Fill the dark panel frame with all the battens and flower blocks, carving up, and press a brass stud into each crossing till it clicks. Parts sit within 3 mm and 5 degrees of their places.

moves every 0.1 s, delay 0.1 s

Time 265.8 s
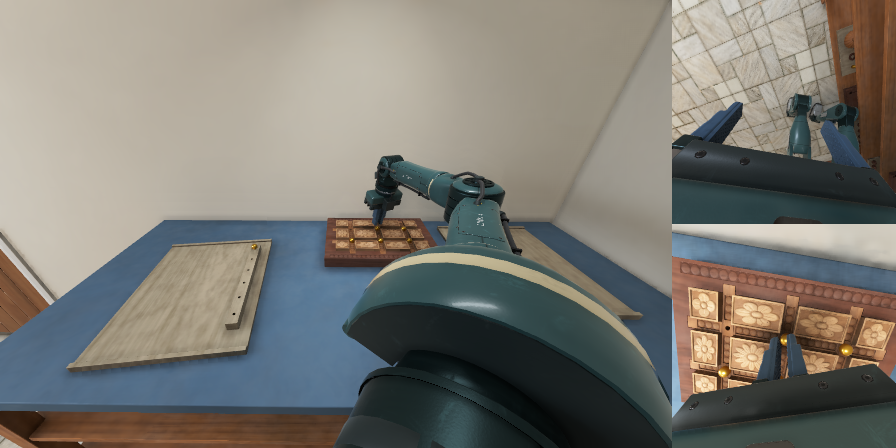C530 R538602433493598519593500537006e564544350 L405584209500600500555500584110e405542135 E443530

R500509500
R500508500
R500505500
hold
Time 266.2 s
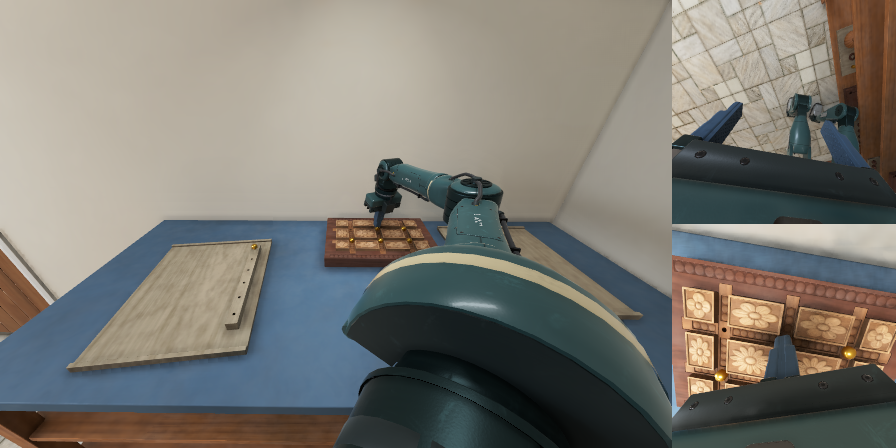C530 R538604433493598519593500537000e563545350 L405584209500600500555500584110e405542135 E443530

hold
R500505500
R500507501
R500510501
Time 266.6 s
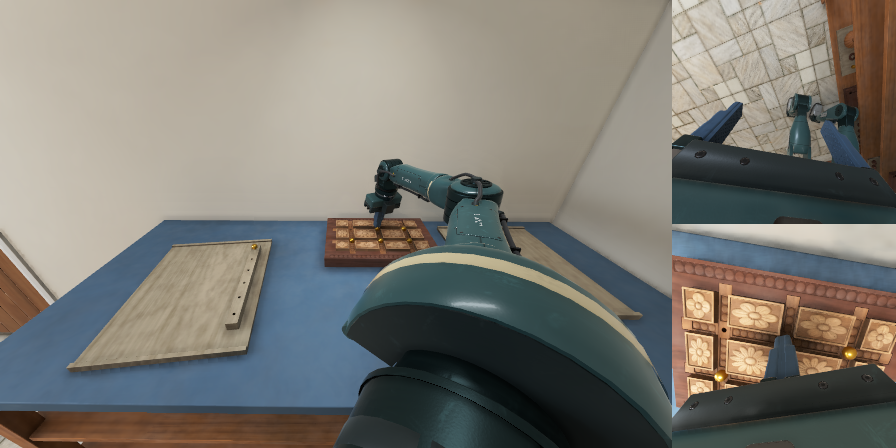C530 R538604433492598520593500537000e564545350 L405584209500600500555500584110e405542135 E443530

R500512501
hold
hold
R500500501
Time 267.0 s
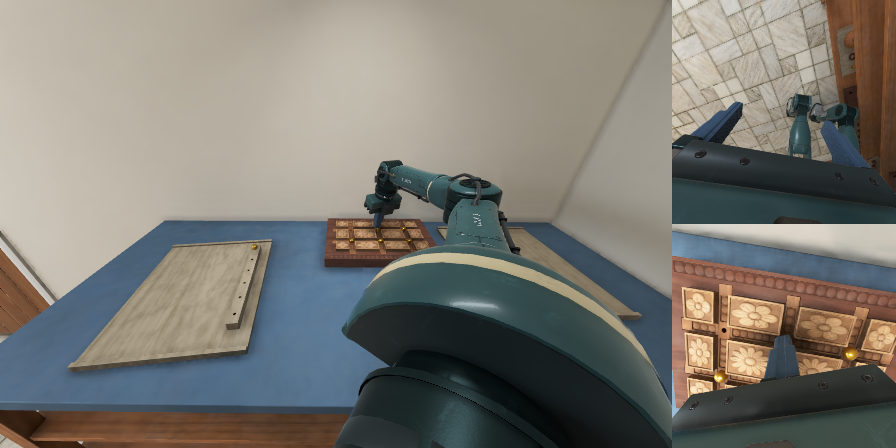C530 R538605433492598520593500537000e563545350 L405584209500600500555500584110e405542136 E443530

R499489500499500500536
R490482498
R479482493500500500500
R462489489
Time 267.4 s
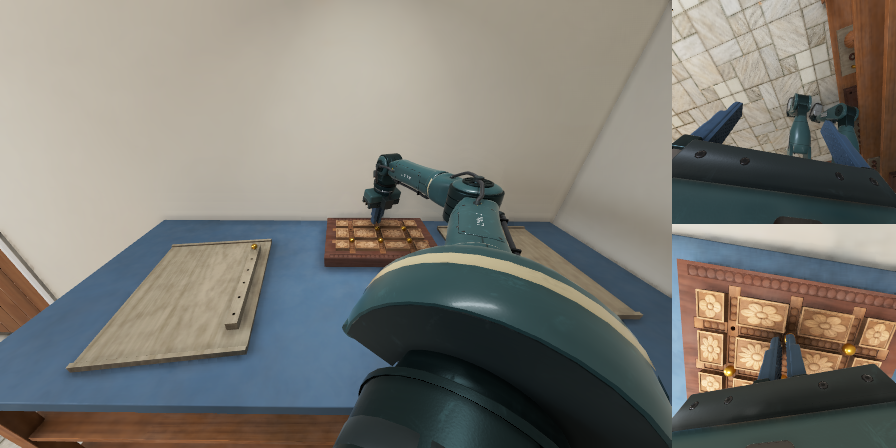C530 R535600432492598520593500537013e563545350 L405583209500600500555500584110e405542135 E443530

R450492486
R444493483
R441494482e483502508
R440496482e478501510
